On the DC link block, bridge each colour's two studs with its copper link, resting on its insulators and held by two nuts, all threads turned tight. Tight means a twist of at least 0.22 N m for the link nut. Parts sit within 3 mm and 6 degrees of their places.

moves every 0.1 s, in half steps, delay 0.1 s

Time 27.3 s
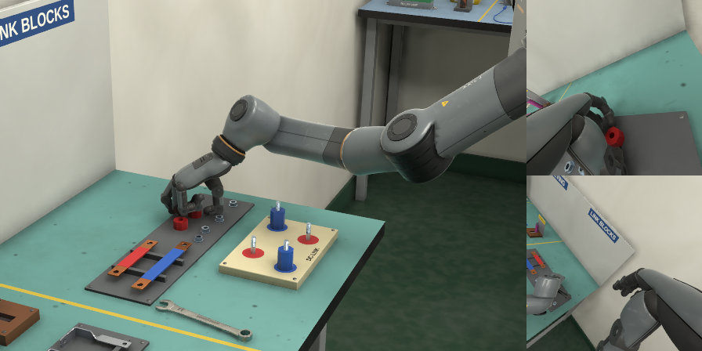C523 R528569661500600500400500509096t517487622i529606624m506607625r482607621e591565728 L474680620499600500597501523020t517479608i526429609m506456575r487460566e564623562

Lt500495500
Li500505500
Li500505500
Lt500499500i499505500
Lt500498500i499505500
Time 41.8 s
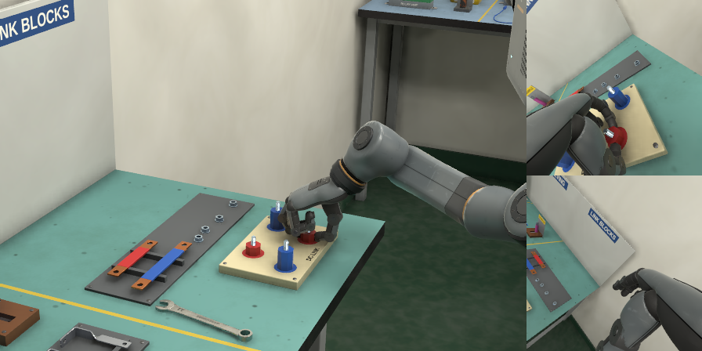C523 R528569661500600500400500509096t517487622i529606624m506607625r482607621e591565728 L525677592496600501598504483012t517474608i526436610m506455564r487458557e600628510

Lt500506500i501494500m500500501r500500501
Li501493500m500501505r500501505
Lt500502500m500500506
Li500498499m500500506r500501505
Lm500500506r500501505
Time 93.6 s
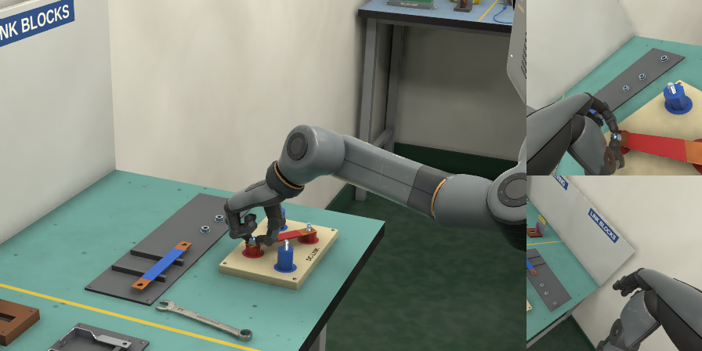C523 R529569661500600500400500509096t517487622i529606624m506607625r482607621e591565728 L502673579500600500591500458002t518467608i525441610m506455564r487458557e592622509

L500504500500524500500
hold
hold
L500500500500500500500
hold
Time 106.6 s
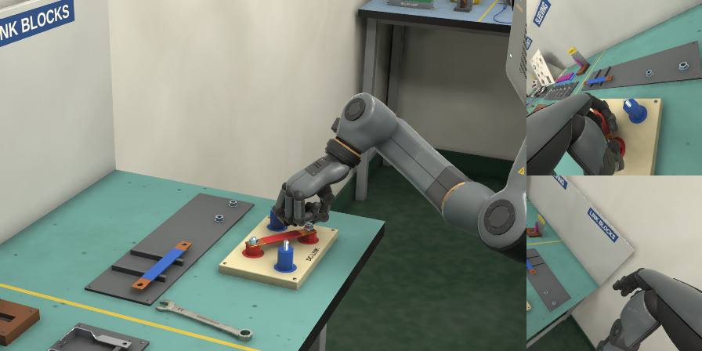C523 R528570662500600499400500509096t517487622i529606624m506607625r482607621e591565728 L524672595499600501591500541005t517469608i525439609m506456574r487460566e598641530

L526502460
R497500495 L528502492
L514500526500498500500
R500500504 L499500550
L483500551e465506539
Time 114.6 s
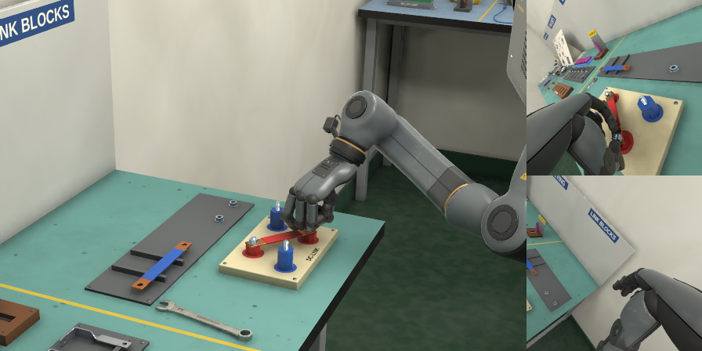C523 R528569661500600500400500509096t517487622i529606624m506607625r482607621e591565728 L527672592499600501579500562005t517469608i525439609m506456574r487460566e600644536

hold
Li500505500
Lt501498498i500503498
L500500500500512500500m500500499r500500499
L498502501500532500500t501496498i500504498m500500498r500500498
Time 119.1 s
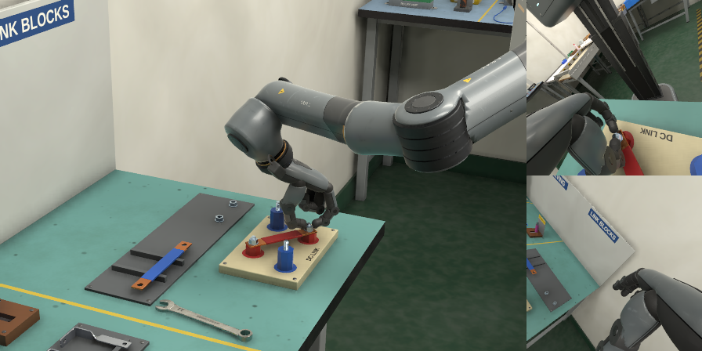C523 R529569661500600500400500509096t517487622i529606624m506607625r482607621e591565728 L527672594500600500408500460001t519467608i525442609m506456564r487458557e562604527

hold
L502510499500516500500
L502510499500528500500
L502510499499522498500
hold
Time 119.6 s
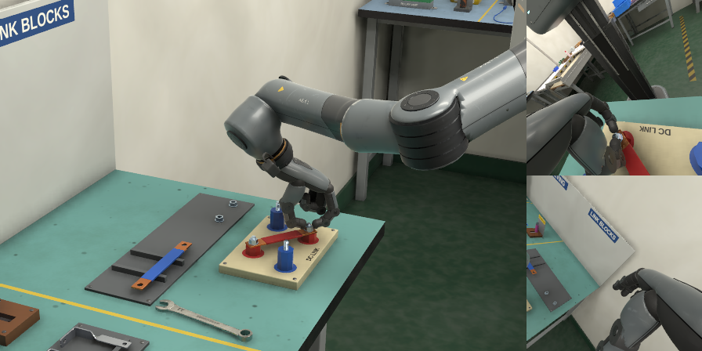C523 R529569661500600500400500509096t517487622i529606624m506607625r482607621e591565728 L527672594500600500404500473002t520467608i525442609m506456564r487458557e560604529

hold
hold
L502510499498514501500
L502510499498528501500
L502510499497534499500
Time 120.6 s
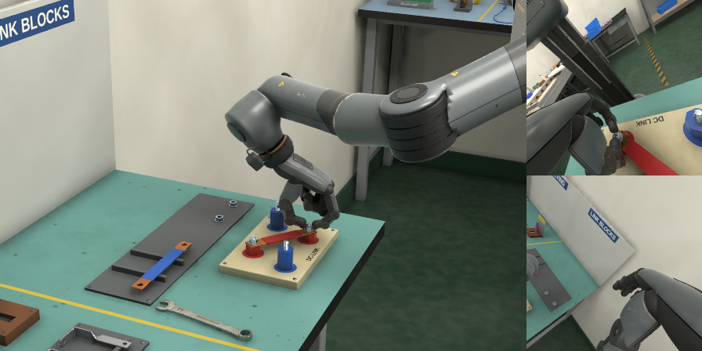C523 R529569661500600500400500509096t517487622i529606624m506607625r482607621e591565728 L527672595500600499400500498001t519467608i525442609m506456564r487458557e558603534

L499500498500500500500
L497500499
hold
Lt507480487
L500500500500500500500
hold
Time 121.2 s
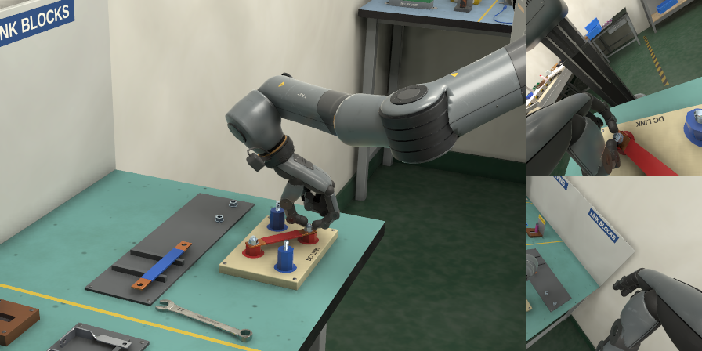C523 R529569661500600500400500509096t517487622i529606624m506607625r482607621e591565728 L527672595500600500400500498000t513464608i525443609m506455563r486457556e558604534

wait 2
Lt508480488i499519486
Lt504490495i499510494
Lt500501500i500501500
Li500499500
Lt500502500i500498500
Lt500503500i500497500
Lt500504500i500497500m500500501r500500501
Lt502503500m500501505r500501504
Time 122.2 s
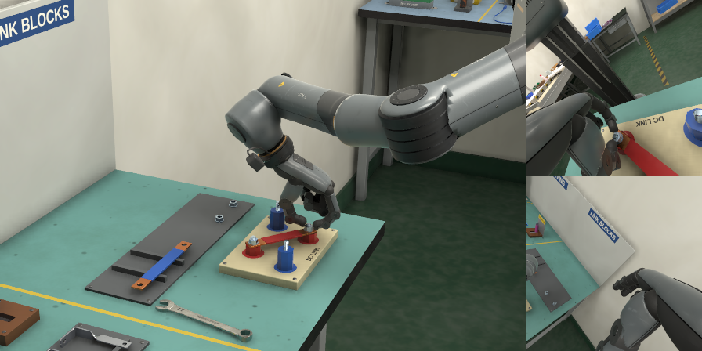C523 R528569661500600500400500509096t517487622i529606624m506607625r482607621e591565728 L527672595500600500400500498003t513467608i525440609m506455563r486457556e558604534

Lt503502500m500500506r500501505
Lt503500500m500500506r500501505
Lt502500500m500500506r500501505
Lr500501505
Lm500501504r500501504
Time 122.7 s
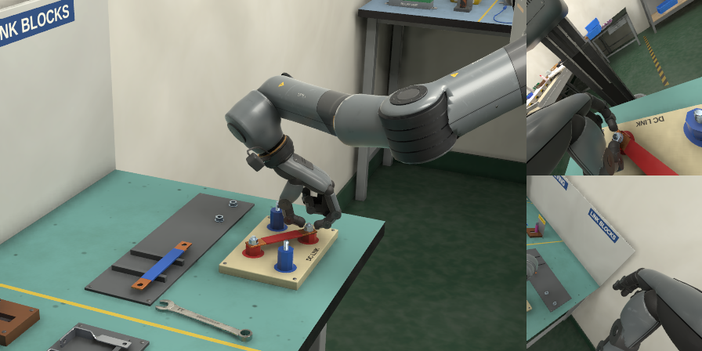C523 R528569661500600500400500509096t517487622i529606624m506607625r482607621e591565728 L527672595500600500400500498005t516469608i525439609m506456573r487459564e558604534

Lt501500500
Lr500501501
hold
L501502497498516501500
L500504496498540501500
L501504497498554501500e483484530
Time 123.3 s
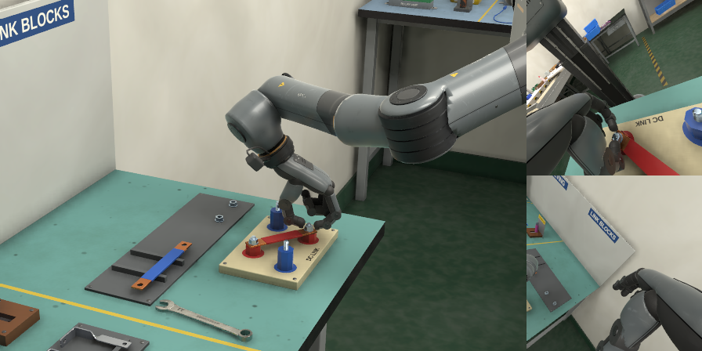C523 R528569661500600500400500509096t517487622i529606624m506607625r482607621e591565728 L527672594500600500400500502005t517469608i525439609m506456575r487460566e558604534

L502502499498556501500e476464529
L502500499498542501500
hold
L501500497500504500500
hold
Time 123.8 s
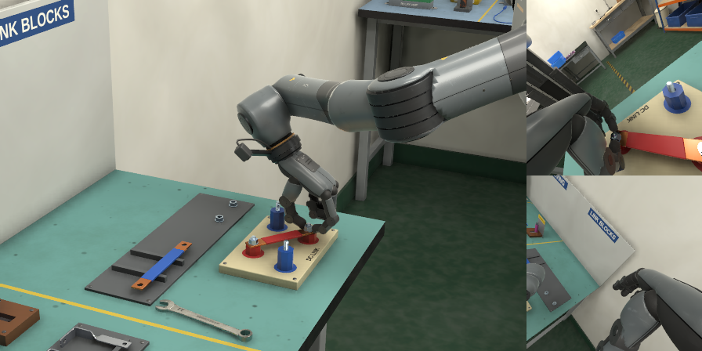C523 R528569661500600500400500509096t517487622i529606624m506607625r482607621e591565728 L527673594499600498408500540005t517469608i525439609m506456575r487460566e554599540

Lt500499500i500501500
Lt500495500i500505500
hold
Lt500500499i500505500
Lt501496497i500505497
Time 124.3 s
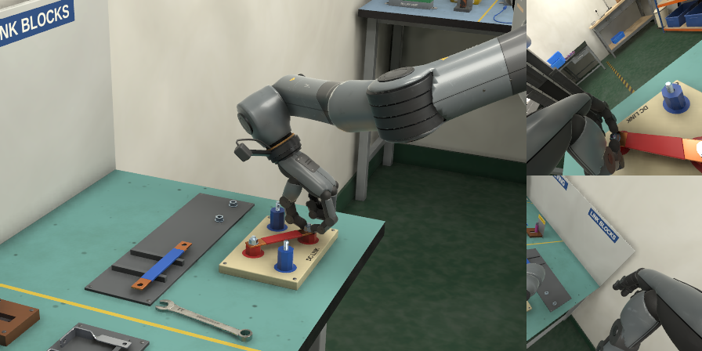C523 R528569661500600500400500509096t517487622i529606624m506607625r482607621e591565728 L527673594499600498408500540002t517467609i525441610m506456575r487460566e554599540

L500500500t502487493i499512492m500500497r500500498
Lt504478488i499518486r500500497
L498498501500502500500t504477487i499519485m500500497
L500498500500504500500t504476487i498521485m500500497r500500497
Lm500500497r500500497
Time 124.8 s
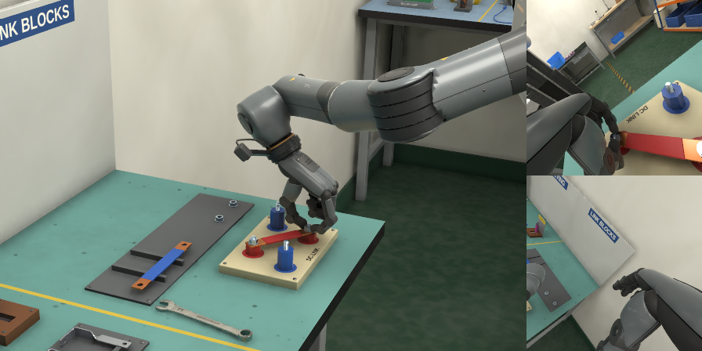C523 R528569661500600500400500509096t517487622i529606624m506607625r482607621e591565728 L527673594499600498409500541002t517467608i525442610m506456572r487460564e554599540

Lm500500497
Li498521484m500500497r500500497
hold
L501500502500502500500m500500497r500499497
hold
L500498500m500500497r500499498
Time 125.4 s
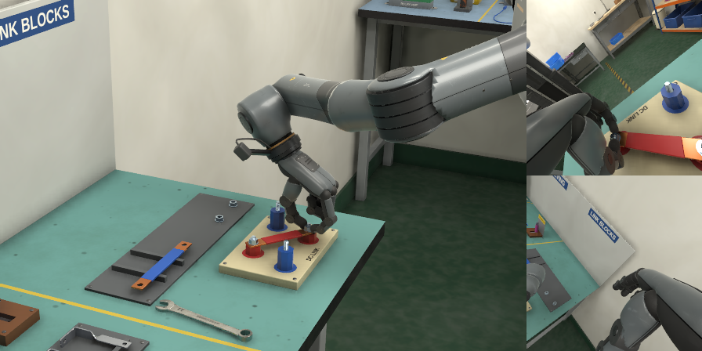C523 R528569661500600500400500509096t517487622i529606624m506607625r482607621e591565728 L527673594499600498409500542001t517467608i525442610m506456566r487459559e554599540

hold
hold
Lm500499499r500499499
hold
L500498500500502500500
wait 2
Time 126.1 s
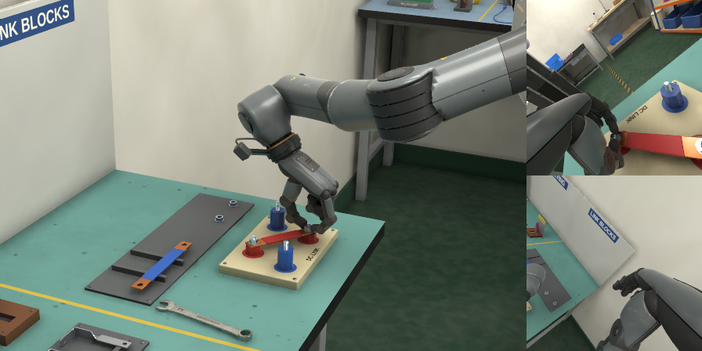C523 R528569661500600500400500509096t517487622i529606624m506607625r482607621e591565728 L527673594499600498410500543002t517467608i525442610m506455563r486458556e554599540

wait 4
L500500500500502500500e497492502
L500500500500504500500
hold
L500502500500504500500
L500504500
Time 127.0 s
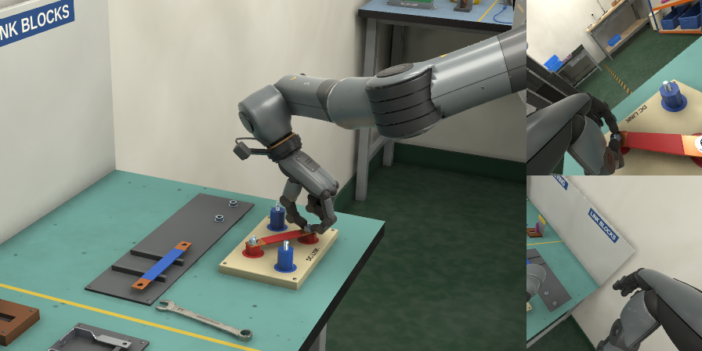C523 R529569661500600500400500509096t517487622i529606624m506607625r482607621e591565728 L527673594499600498410500544002t517467608i525441610m506455563r486458556e554598540

L502504499500504500500
L500506500500504500500
L500506500500504500500e496494505
L500504500500504500500e496492505
Lt503478487i498522483r500499500e496492505
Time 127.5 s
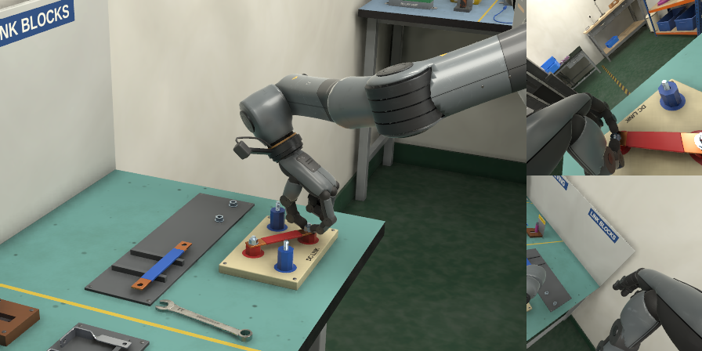C523 R529569661500600500400500509096t517487622i529606624m506607625r482607621e591565728 L527673594499600498411500546002t518467608i525441610m506455563r486458556e554597541

hold
L500504500502502499500
hold
L500504500500502500500e498494504
hold
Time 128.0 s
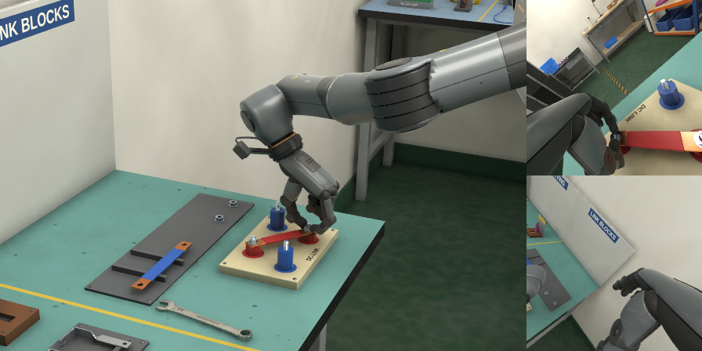C523 R529569661500600500400500509096t517487622i529606624m506607625r482607621e591565728 L527673594499600499412500548002t518467608i525441610m506455563r486457556e553596541

hold
hold
L500504500500504500500
hold
hold
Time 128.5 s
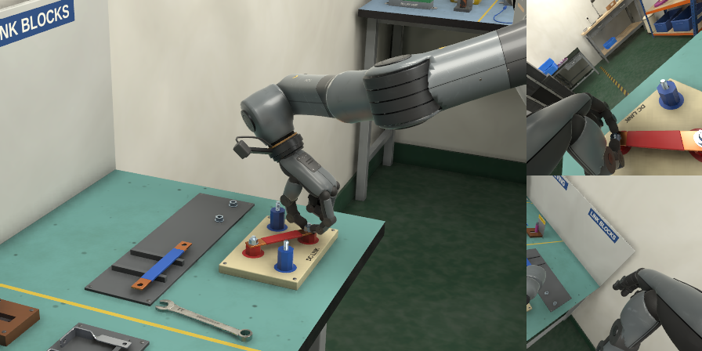C523 R529569661500600500400500509096t517487622i529606624m506607625r482607621e591565728 L527673594499600499413500549002t518467608i525441610m506455563r486457556e553595541

hold
L500504500499516498500
L502506499499528498500
L502506499500522500500
hold
hold
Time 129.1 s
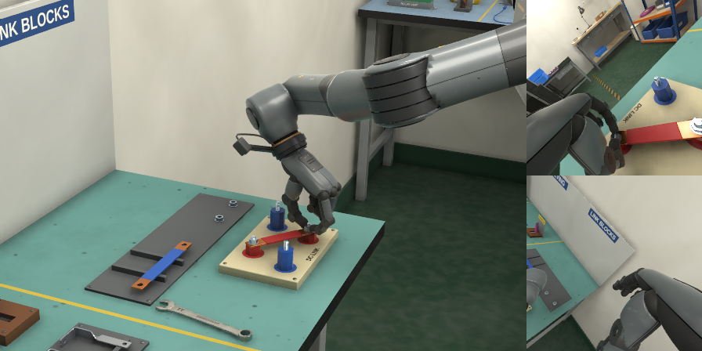C523 R529569661500600500400500509096t517487622i529606624m506607625r482607621e591565728 L527673594499600498419500559002t518467608i525441610m506455563r486457556e553595542

L499500498500500500500
hold
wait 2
L500500500500500500500
hold
hold
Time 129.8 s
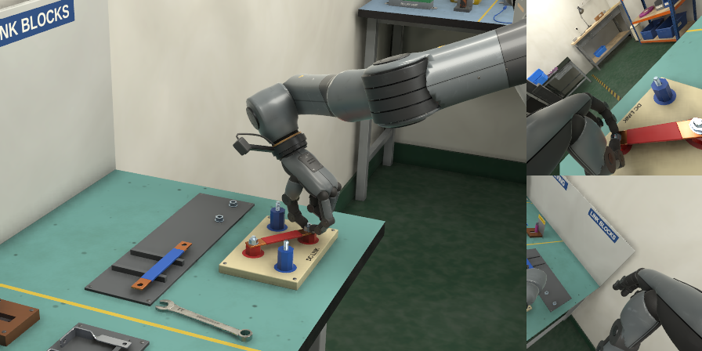C523 R529569661500600500400500509096t517487622i529606624m506607625r482607621e591565728 L527673594499600498419500559002t518467608i525442610m506455563r486457556e553595542

hold
Lt501479489i498521484
Lt500490496i499511493
Lt500501500i500501500
Li500499500
Lt500502500i500498500
Lt500502500i500497500
Lt500502500
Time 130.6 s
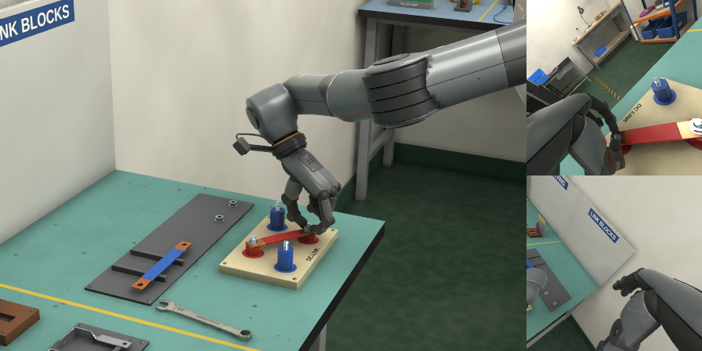C523 R528569661500600500400500509096t517487622i529606623m506607625r482607621e591565728 L527673594499600498419500559005t518469608i525439610m506455563r486457556e553595542

hold
Lt500500499i500499500m500501504r500501503
Li500499499m500501507r500501505
Lt499499500i500500499m500501508r500501505
Lt499499500m500500506r500501505
Lm500500505r500501505
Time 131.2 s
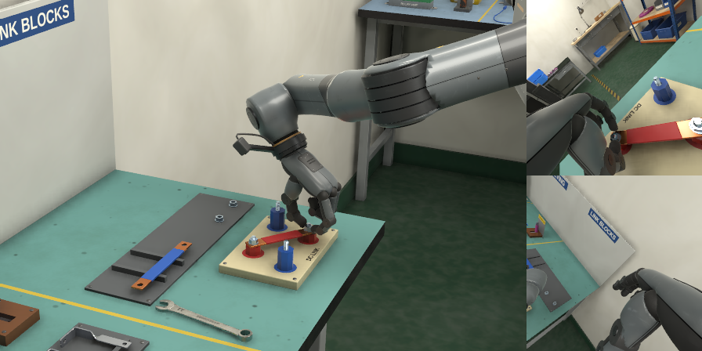C523 R528569661500600500400500509096t517487622i529606624m506607625r482607621e591565728 L527673594499600498419500559005t517469608i525438609m506456571r487458562e553595542

Lr500501504
Lr500501503
hold
L500500500500488500500
L500500500502468499500
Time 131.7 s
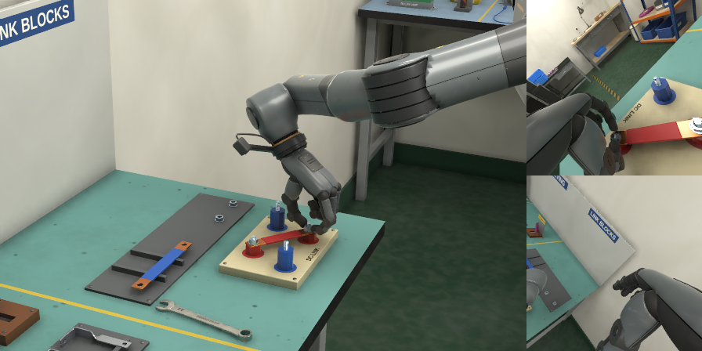C523 R528569661500600500400500509096t517487622i529606624m506607625r482607621e591565728 L527673594499600498417500556005t517469608i525438609m506456574r487460566e553595542

L500502500502446499500
L498500501500428500500
L498498501500420500500e511502465
L497498499502420499500
L497500499502420499500
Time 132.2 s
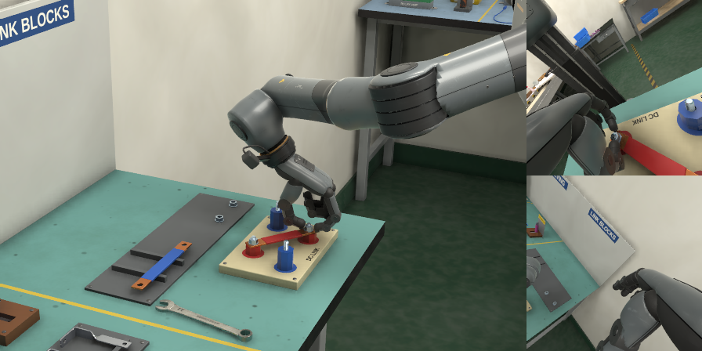C523 R528569661500600500400500509096t517487622i529606624m506607625r482607621e591565728 L527673594500600499400500503005t517469608i525438609m506456574r487460566e555596536

L497500499500420500500
L497500499500420500500e527496442
L497500499502420499500
L497498499502440499500
L499498498500472500500
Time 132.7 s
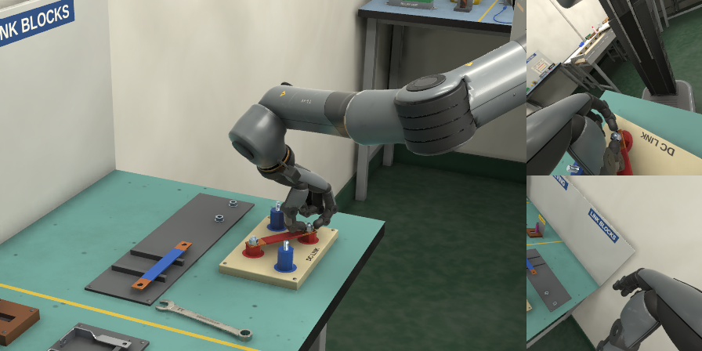C523 R528569661500600499400500509096t517487622i529606624m506607625r482607621e591565728 L527673594501600499424500435005t517469608i525438609m506456574r487460566e561596522

L500500500
hold
hold
hold
Lt500497500i500504500
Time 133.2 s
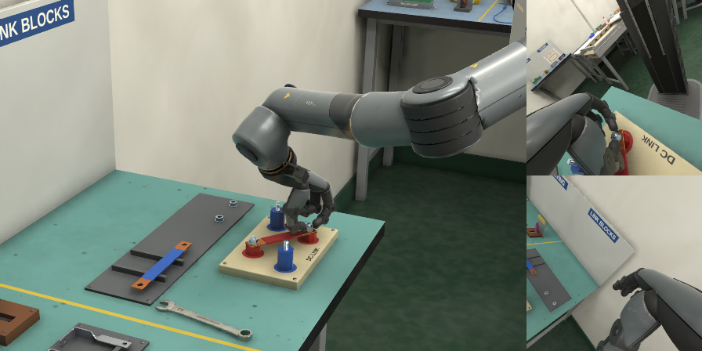C523 R528569661500600500400500509096t517487622i529606624m506607625r482607621e591565728 L526673594501600499429500430005t517469608i525438609m506456574r487460566e563596519

Lt500496500i499506499
Lt500496500
Lt500501500i500501499
Lt501493496i499508495m500500499r500500499
Lt503484491i499515490m500500497r500500497
Lt504479488i499519487
L500500500501504502500m500500497r500500497
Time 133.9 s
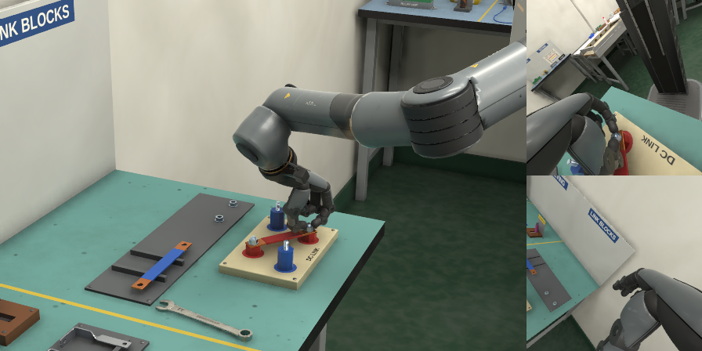C523 R528569661500600500400500509096t517487622i529606624m506607625r482607621e591565728 L527673594501600499428500430000t517466607i525442609m506456573r487460565e563596519

L500500500501506502500t504479488i499521486m500500497r500500497
L500500500500504500500m500500497
Lm500500497r500500497
Lm500500497r500500497
hold
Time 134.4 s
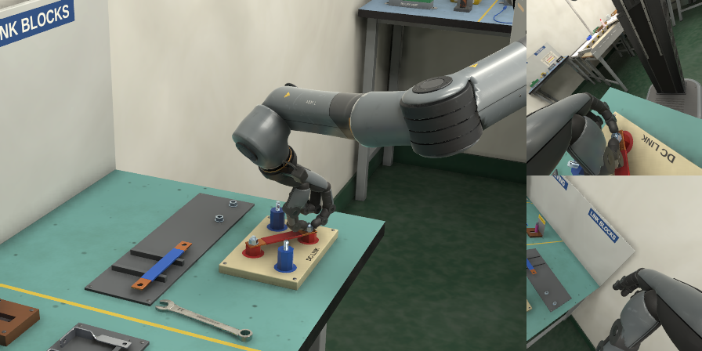C523 R529569661500600500400500509096t517487622i529606624m506607625r482607621e591565728 L527673594500600499426500432000t517466608i525443609m506456568r487460560e563596520

L502500499500502500500m500500497r500499497
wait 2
Lm500499498r500499499
hold
L500500500500502500500
hold
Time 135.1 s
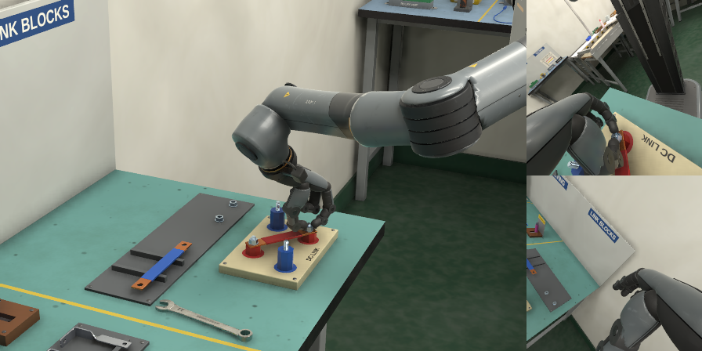C523 R528569661500600500400500509096t517487622i529606624m506607625r482607621e591565728 L527673594500600499426500433000t517466608i525443610m506455564r487458557e563596520

hold
hold
L502500499500502500500
hold
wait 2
L500500500500502500500
